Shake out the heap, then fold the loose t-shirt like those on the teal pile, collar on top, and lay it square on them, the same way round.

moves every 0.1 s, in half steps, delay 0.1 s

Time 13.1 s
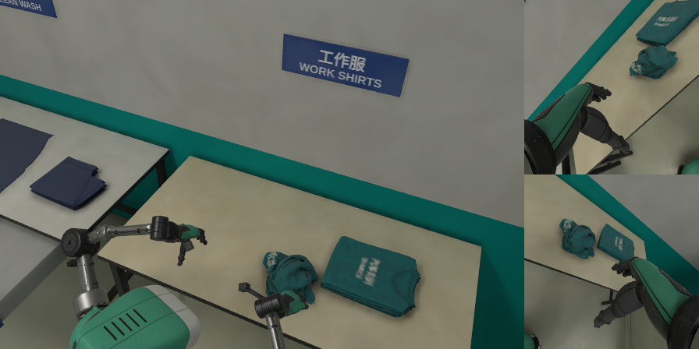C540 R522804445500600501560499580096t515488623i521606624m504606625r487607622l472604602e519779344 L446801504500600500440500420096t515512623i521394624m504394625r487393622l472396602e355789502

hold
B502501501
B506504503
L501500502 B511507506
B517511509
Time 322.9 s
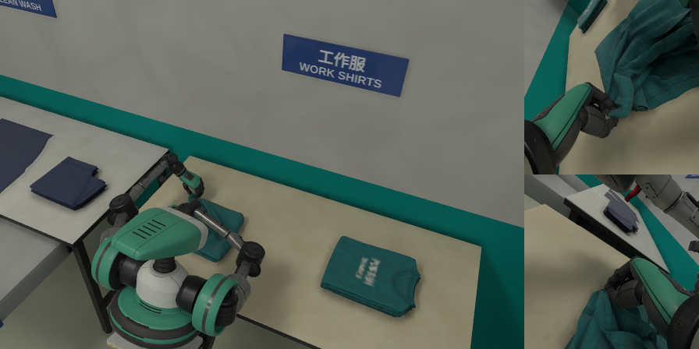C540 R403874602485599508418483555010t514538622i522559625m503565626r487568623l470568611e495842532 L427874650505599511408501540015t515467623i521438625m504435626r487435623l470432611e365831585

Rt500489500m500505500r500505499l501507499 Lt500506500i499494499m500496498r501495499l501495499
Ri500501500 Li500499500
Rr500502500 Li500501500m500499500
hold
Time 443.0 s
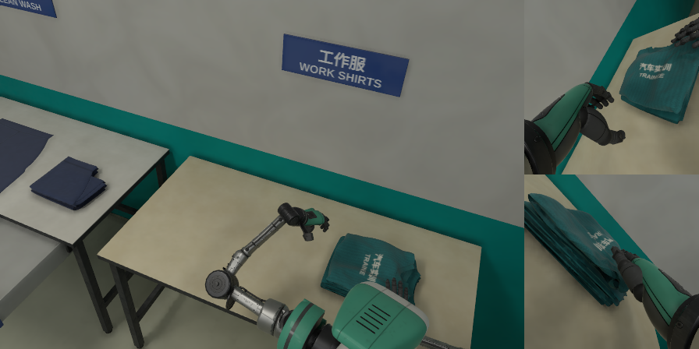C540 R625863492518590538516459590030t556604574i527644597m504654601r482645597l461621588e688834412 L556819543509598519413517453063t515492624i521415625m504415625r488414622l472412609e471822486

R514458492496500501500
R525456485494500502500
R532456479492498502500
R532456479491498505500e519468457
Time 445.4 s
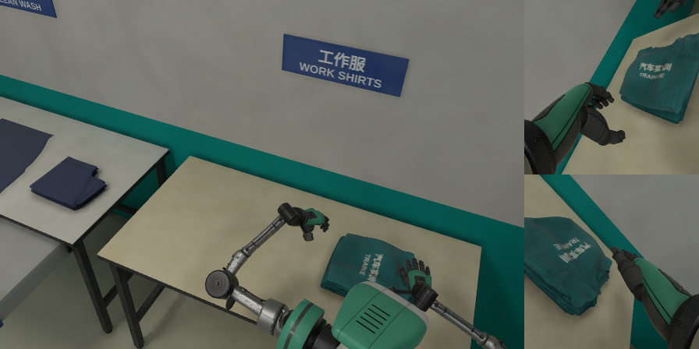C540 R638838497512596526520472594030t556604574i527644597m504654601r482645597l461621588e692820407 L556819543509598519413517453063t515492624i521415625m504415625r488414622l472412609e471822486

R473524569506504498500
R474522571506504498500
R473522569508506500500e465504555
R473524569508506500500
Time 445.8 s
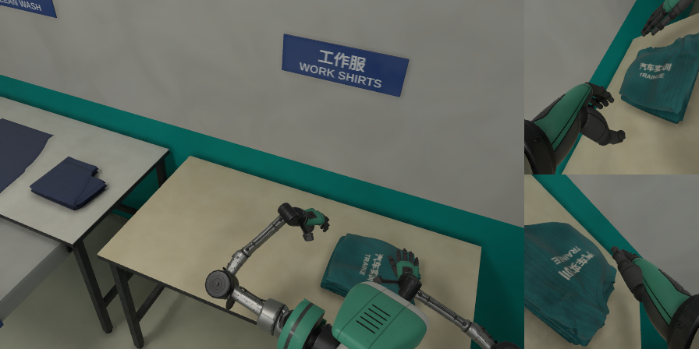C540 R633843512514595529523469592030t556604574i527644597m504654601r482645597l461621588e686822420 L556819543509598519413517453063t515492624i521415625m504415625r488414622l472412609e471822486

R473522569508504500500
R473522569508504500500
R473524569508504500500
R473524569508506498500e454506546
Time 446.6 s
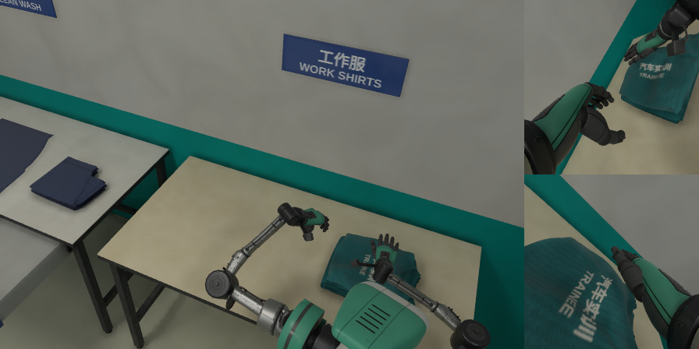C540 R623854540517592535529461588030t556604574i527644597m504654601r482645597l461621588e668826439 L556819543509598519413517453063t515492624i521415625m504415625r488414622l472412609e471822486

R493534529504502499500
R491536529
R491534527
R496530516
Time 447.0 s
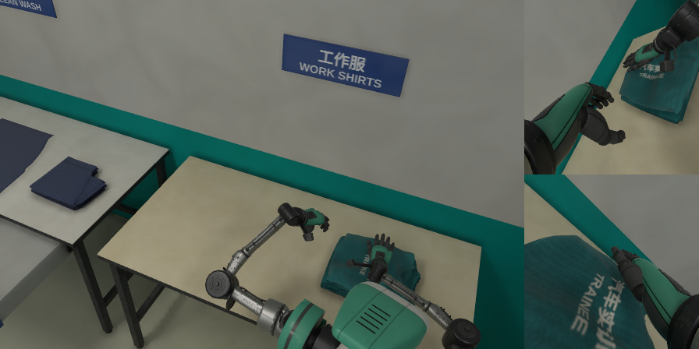C540 R621862546518592536530460587030t556604574i527644597m504654601r482645597l461621588e663830443 L556819543509598519413517453063t515492624i521415625m504415625r488414622l472412609e471822486

R499526504502500501500e496508501
R500526500
R500526500
R500526500
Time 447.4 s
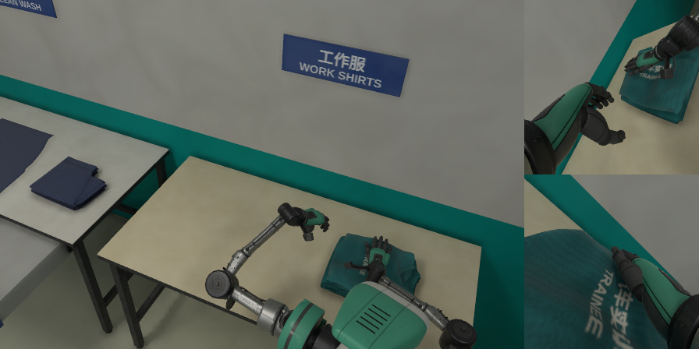C540 R621867548517591537530460586030t556604574i527644597m504654601r482645597l461621588e661832443 L556819543509598519413517453063t515492624i521415625m504415625r488414622l472412609e471822486

R499524498
R499526498
R500524500
R500518500
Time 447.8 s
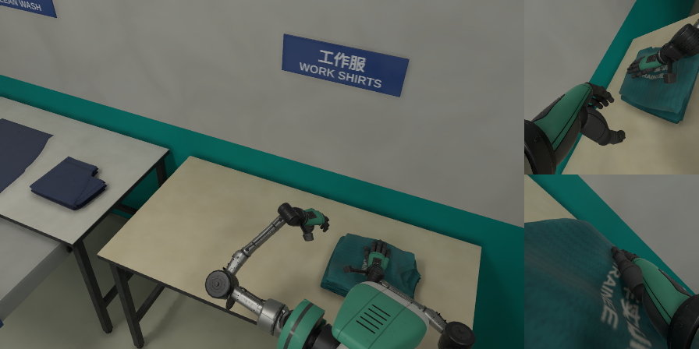C540 R621873548518591537530459586030t556604574i527644597m504654601r482645597l461621588e661835443 L556819543509598519413517453063t515492624i521415625m504415625r488414622l472412609e471822486

R500512500l499503496
R500510500
R500510500l499500499
R499510498i500500499l499500498
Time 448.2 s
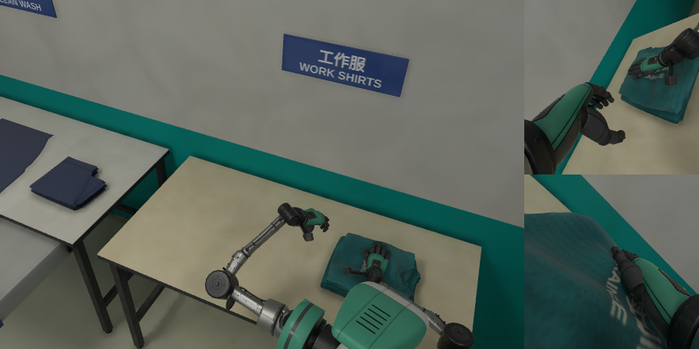C540 R621876548518591537530459586030t555604574i527644597m504654601r482645597l461622587e661837443 L556819543509598519413517453063t515492624i521415625m504415625r488414622l472412609e471822486

R500510500t500500501m500499501l499500497
R500508500l499504493
Ri500499500l499503493
Rt501499501
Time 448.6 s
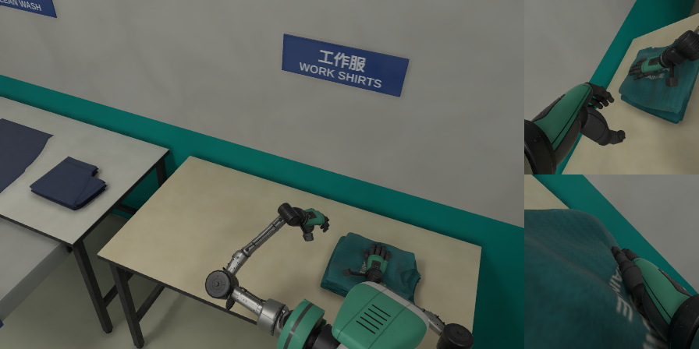C540 R621877548518591537530459586030t555604574i527644595m504653602r482645597l460623583e661838443 L556819543509598519413517453063t515492624i521415625m504415625r488414622l472412609e471822486

Ri500499501r500500501l499502496
Ri500499502l500502498
Rl501498505
hold
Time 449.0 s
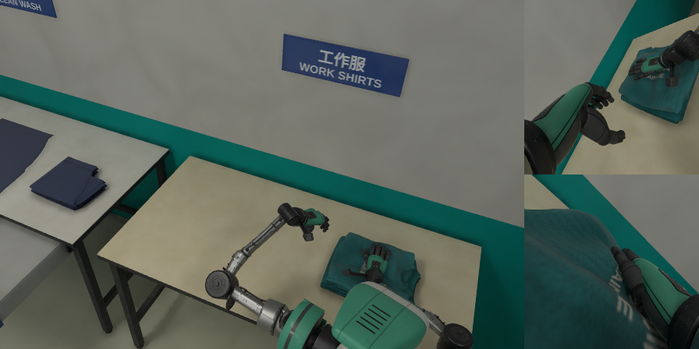C540 R621877548518591537530459586030t556604574i527644596m504653602r482646597l459626578e661838443 L556819543509598519413517453063t515492624i521415625m504415625r488414622l472412609e471822486

Rr500499502l501496506
Rl500498503
Rl500499502
Rr500499500
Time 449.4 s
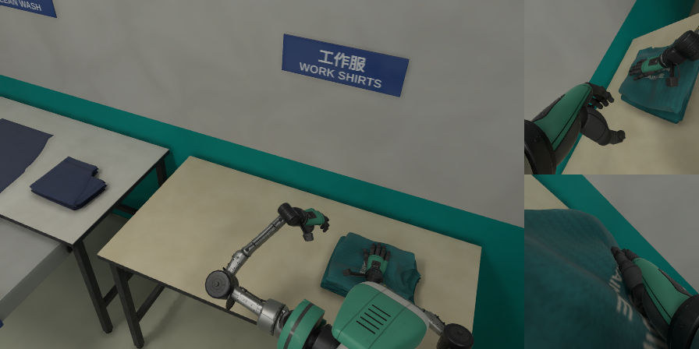C540 R621877548518591537530459586030t556604574i527644596m504653602r482645597l460623585e661838443 L556819543509598519413517453063t515492624i521415625m504415625r488414622l472412609e471822486

Ri500499502r500499501
hold
Rr500499501
Rm500499501
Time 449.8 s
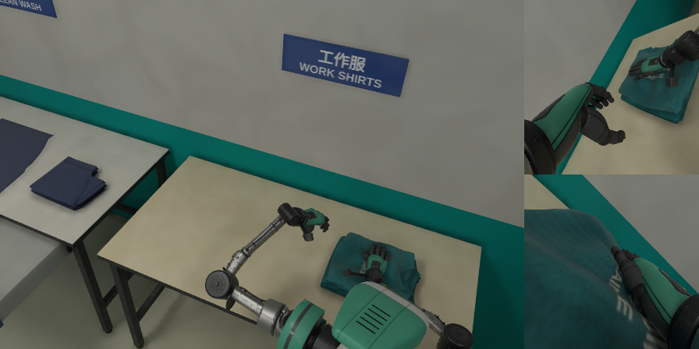C540 R621877548518591538530459586030t556604574i527644597m504653602r482645598l460623585e661838443 L556819543509598519413517453063t515492624i521415625m504415625r488414622l472412609e471822486

Rt500499500i500499500
R502504499
R502506499i500499500
R500506500m500501500
R500506500t499500501l501499500
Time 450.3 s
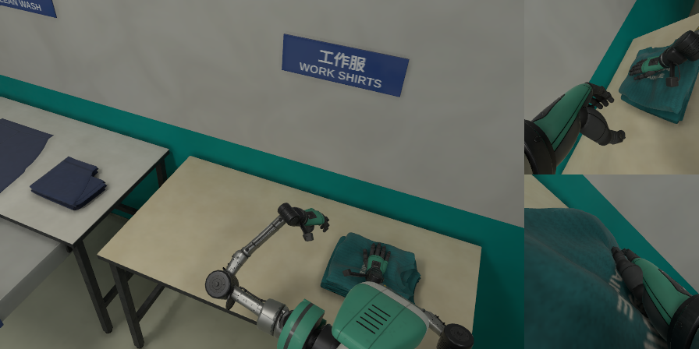C540 R621877548518591538530459586030t555603574i527643596m504653602r483645598l460623585e661838443 L556819543509598519413517453063t515492624i521415625m504415625r488414622l472412609e471822486

Rt499501501
Ri500499502m500500499
Rt500500501
Rm500501498l500499501
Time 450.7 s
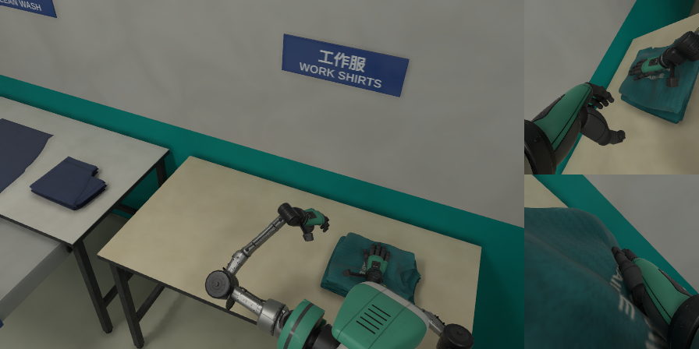C540 R621877548518591538530459586029t555604574i527644596m504654602r483645598l461623585e661838443 L556819543509598519413517453063t515492624i521415625m504415625r488414622l472412609e471822486

Rt502499501r499500500
Rl500499502
Ri501499501
Rm500502496
Rm500502496
Rt500499500m500502495
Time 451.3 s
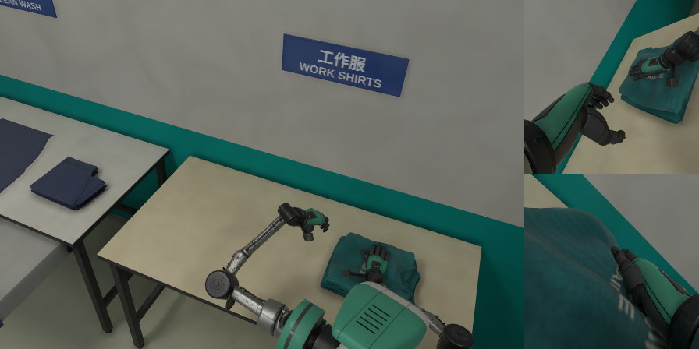C540 R621877548518591538530458586030t556604575i527643597m504653602r482645597l460622586e661838443 L556819543509598519413517453063t515492624i521415625m504415625r488414622l472412609e471822486

Rm500503493l499500500
Rt501500500i500499501m500503493
Rt501500501m500499501r501500501
Rm500498505
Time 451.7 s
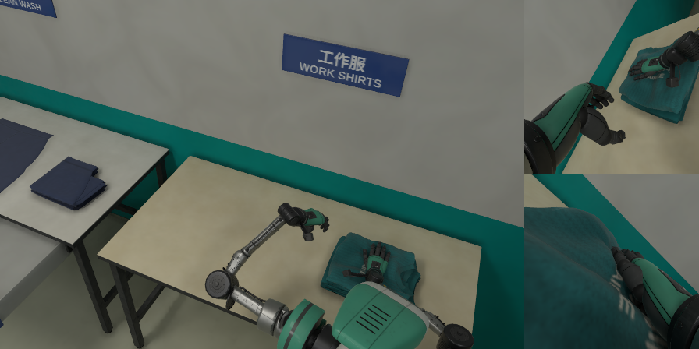C540 R621877548518591538530459586031t556604574i527643597m504657595r482645597l460623585e661838443 L556819543509598519413517453063t515492624i521415625m504415625r488414622l472412609e471822486

Rm500497506r501499501l501500500
hold
Rt501499500
Rr500499500
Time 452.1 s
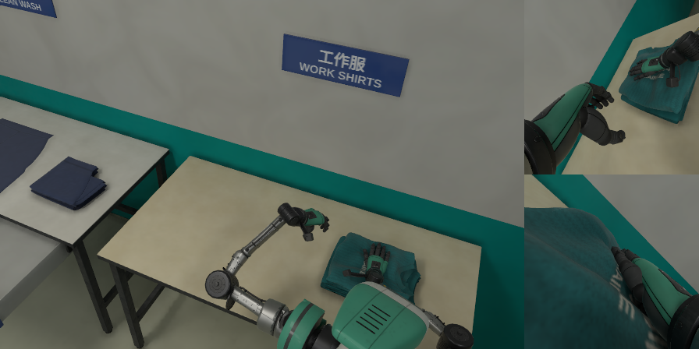C540 R621877548518591538530459586030t556604574i527643597m504654601r483643600l461623585e661838443 L556819543509598519413517453063t515492624i521415625m504415625r488414622l472412609e471822486

Rr500499500
Rr500499499 Lt500503500i500497500m500496500r500496500l501499500
R500496500t500500501r499503494l499500501 Lt500509500i500491500m500491500r500491500l501495499
R500490500r500500497e501486502 Lt500514500i500486500m500486500r500486500l500491497
R500484500r499503493 Lt500516499i500487500m500484500r500487500l499488495
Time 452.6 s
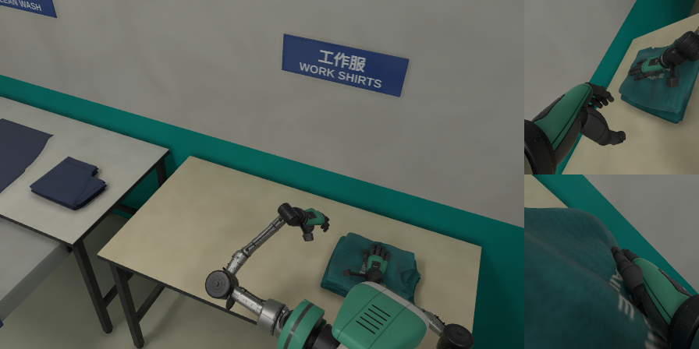C540 R621877548518591538530459586030t556604574i527643597m504654602r483644600l461623585e661838443 L556819543509598519413517453070t515495625i521411626m504410625r488410622l473410609e471822486

R500480500r500502496 Lt500512498i500492499m500488500r500488499
R500482500r500500502l500500499 Li500494499l499493496
R500480500i500501499r500498504
R500480500r500498504l500500499
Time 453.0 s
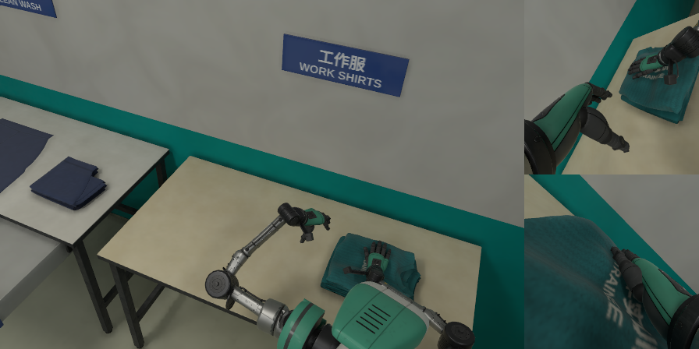C540 R621874548517591537530459586029t556604575i527643598m504654602r482646595l460623586e661835443 L556819543509598519413517453096t515512623i521399626m504394625r488394621l472398604e471822486

R500480500t500500499r500501500
R500480500r500501499
R500480500
R502482499
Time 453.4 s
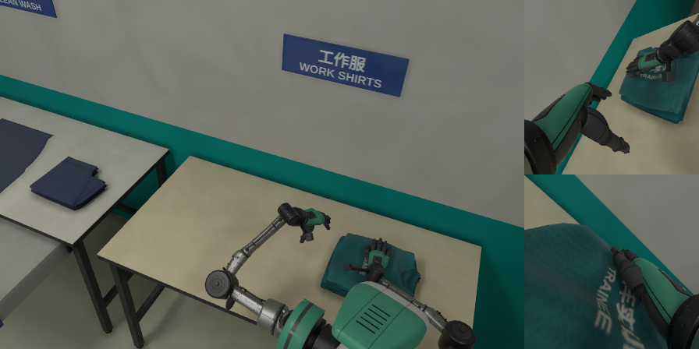C540 R621870548517591537530459586030t555604574i527644597m504654602r482645597l460623585e661834443 L556819543509598519413517453096t515512623i521396625m504394625r488394621l472398604e471822486

R501482498
R499482498 L498500501
R501478496
R505468482498500501500
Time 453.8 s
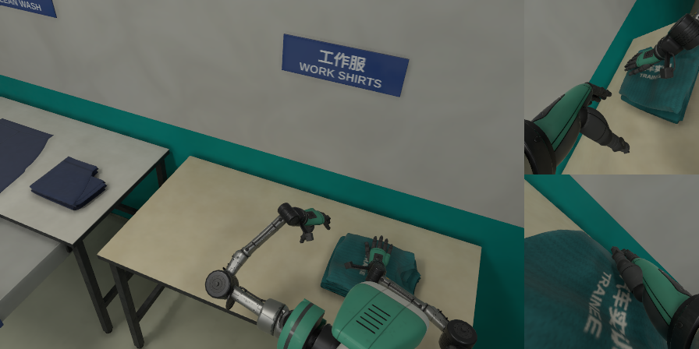C540 R621866548517591537530459586030t556604574i527644597m504654602r482645597l460623585e661832443 L556819543509598519413517453096t515512623i521396625m504394625r488394621l472398604e471822485

R510458468e527474486
R512454461496498499500
R514452459
R512450459496498501500 L500498500
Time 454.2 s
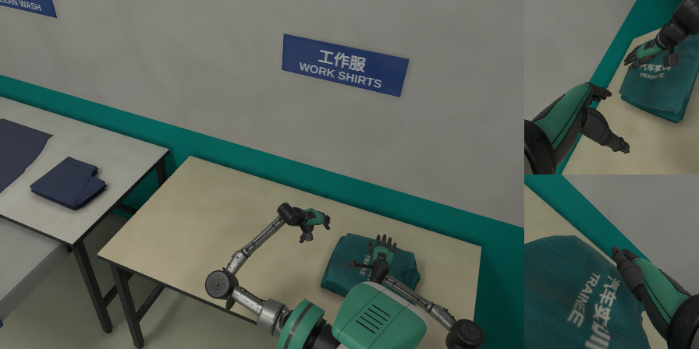C540 R623858542517592536530461587030t556604574i527644597m504654602r482645597l460623585e666828441 L556819543509598519413517453096t515512623i521396625m504394625r488394621l472398604e471822486

R513454457496498501500 L498498501
R516466446494498502500 L490498501
R519474435494496500500 L484498500
R522478430494494500500e544486455 L480496501
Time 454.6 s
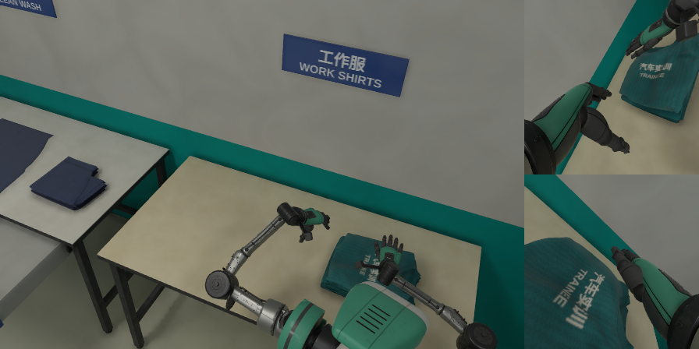C540 R625849532516593534529463588030t556604574i527644597m504654602r482645597l460623585e673825435 L555819544509598519413517453096t515512623i521396625m504394625r488394621l472398604e471822485

R524478427494494500500e543486451 L480496503
R522480428494496502500e540488450 L480496503e496508495
R522482428494496502500 L478498502
R522480430494496500500 L478496504
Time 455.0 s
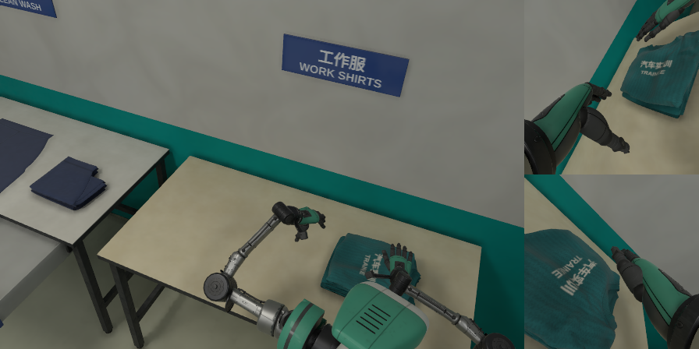C540 R630844517514594531525466591030t556604574i527644597m504654602r482645597l460623585e682822425 L551819544509598519413517453096t515512623i521396625m504394625r488394621l472398604e470823484

R522478430494494500500 L480496503
R522478430492494500500 L480496501
R524480427492496500500 L480496501
R522480428494496502500 L478496504
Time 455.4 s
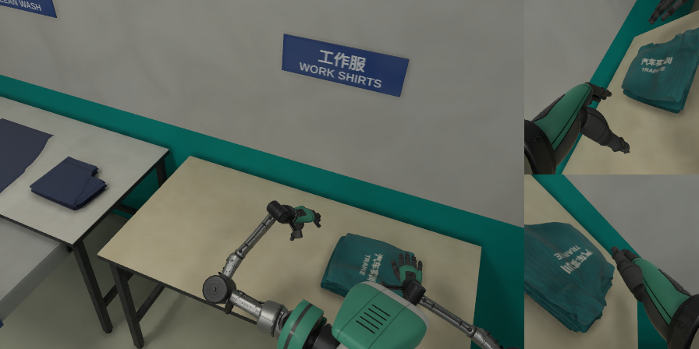C540 R634840502513595528521469593030t556604574i527644597m504654602r482645597l460623585e689821414 L546818545509598519413517453096t515512623i521396625m504394625r488394621l472398603e469824482

R522480428494494502500e522488436 L478496504l500498499
R522478430494494500500 L480496501
R522478430494496500500 L480496501
R522480430492496502500 L478496504
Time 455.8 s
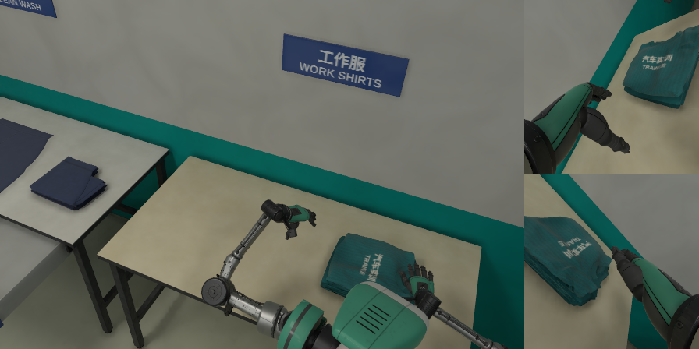C540 R639835486512596526518473594030t556604574i527644597m504654602r482645597l460623585e694819400 L542817546509598519413517453096t515512623i521396625m504394625r488394621l472396603e468825481

R519482435492496502500 L480498503
R512488459
hold
hold
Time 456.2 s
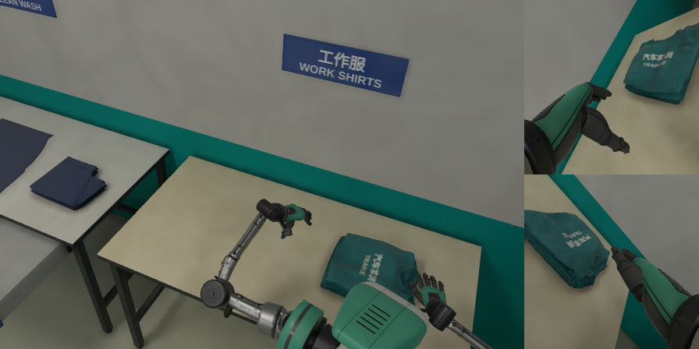C540 R642832474511597523516476596030t556604574i527644597m504654602r482645597l460623585e696819387 L538817546509598519413517453096t515512623i521396625m504394625r488394621l472396602e468826479

hold
hold
hold
hold
hold
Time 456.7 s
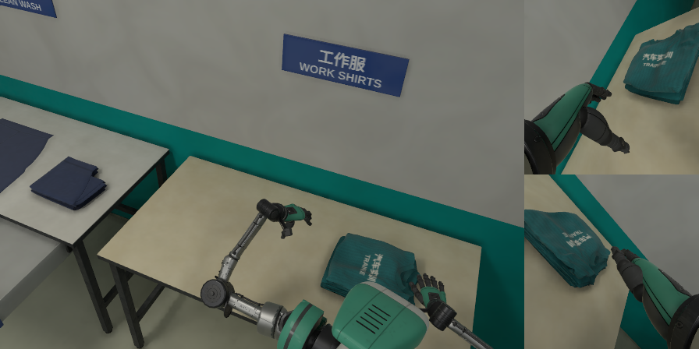C540 R642832474510597522516477596030t556604574i527644597m504654602r482645597l460623585e696819388 L538817546509598519413517453096t515512623i521396625m504394625r488394621l472396602e468826480

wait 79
Rt510493505i499495506m500497503r500500501
Rt522468521i497488513m500487512r501494506l501499502
Rt513438538i495473522m500470519r503485513l504495507
Rt479415544i496473519m500467517r504478517l508487514
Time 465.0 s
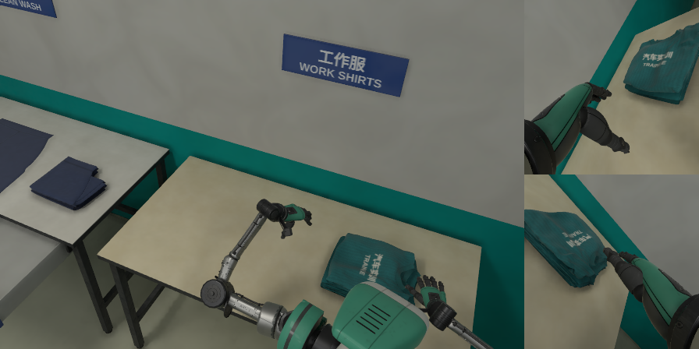C540 R642832474510597522516477596039t573586586i525635606m504645610r483641601l460622586e696819388 L539817546509598519413517453096t515512623i521396625m504394625r488394621l472396602e468826480

Rt442415529i497480512m500468511r504474516l509487512
Rt451445511i499487506r502479511l508488510
Rt466472499r501485506l504493505
Rt489489497l502497502
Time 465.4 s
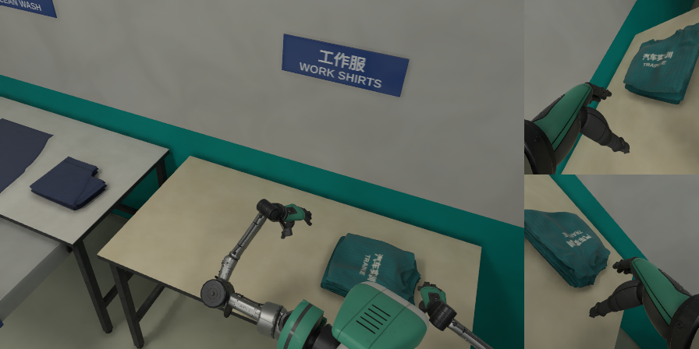C540 R642832474510597522516477596096t524495625i521609623m504608625r487612620l471606601e696819388 L539817546509598519413517453096t515512623i521396625m504394625r488394621l472396602e468826480

Rt494496499i500498501
hold
Rt498500500
Rt499500500
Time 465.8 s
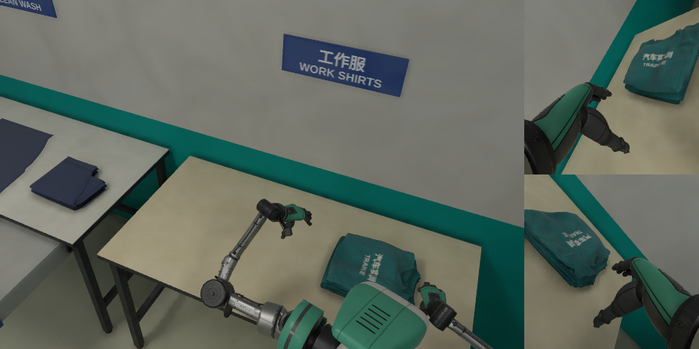C540 R642832474510597522516477596096t516488623i521606624m504607625r487607622l472604602e696819388 L539817546509598519413517453096t515512623i521396625m504394625r488394621l472396602e468826480

hold
hold
hold
hold
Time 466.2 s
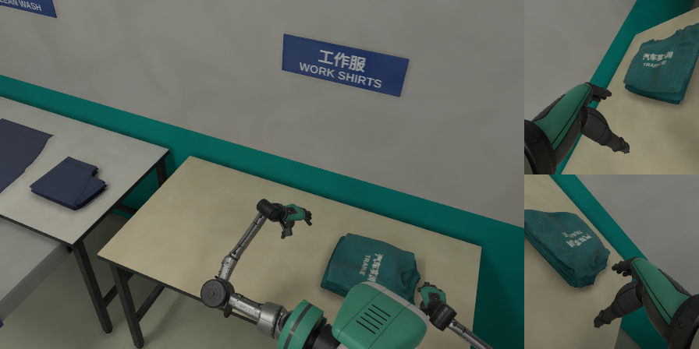C540 R642832474510597522516477596096t515488623i521606624m504607625r487607622l472604602e696819388 L539817546509598519413517453096t515512623i521396625m504394625r488394621l472396602e468826480

hold
hold
hold
hold
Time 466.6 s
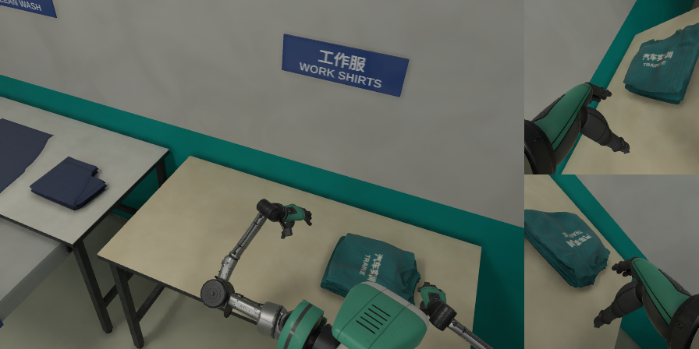C540 R642832474510597522516477596096t515488623i521606624m504607625r487607622l472604602e696819388 L539817546509598519413517453096t515512623i521396625m504394625r488394621l472396602e468826480

done
